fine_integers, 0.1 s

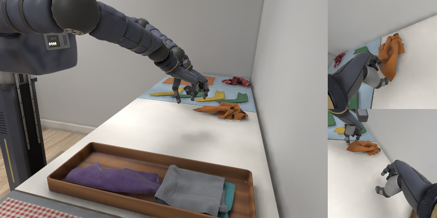R 575 104 133, 4 12 -99, 81 57 10, 24, tips 15 20 124, 15 74 125, 6 44 74, -10 40 66, -21 39 60. L 590 359 71, 6 -4 -100, -90 -43 -3, 24, tips 15 -20 124, 15 -74 125, 6 -44 74, -10 -41 66, -22 -39 59. Base. Camera 725 -741 401, -25 91 -34, 96 28 4
57459,10427,13332,-14367,-27712,-1951,2421,1532,1970,12406,1528,7428,12550,580,4354,7439,-965,3980,6581,-2089,3930,5969,59041,35898,7076,26568,-16697,1073,2406,1454,-1978,12394,1531,-7415,12547,609,-4353,7431,-1001,-4063,6586,-2173,-3950,5940,0,0,0

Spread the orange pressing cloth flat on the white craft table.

57475,10443,13316,-14365,-27712,-1944,2390,1545,1947,12406,1518,7433,12546,572,4348,7442,-974,3986,6595,-2066,3931,5986,60130,37399,5450,27448,-15147,823,2375,1464,-1954,12395,1436,-7410,12545,606,-4334,7471,-1002,-4065,6600,-2155,-3950,5943,6,0,3
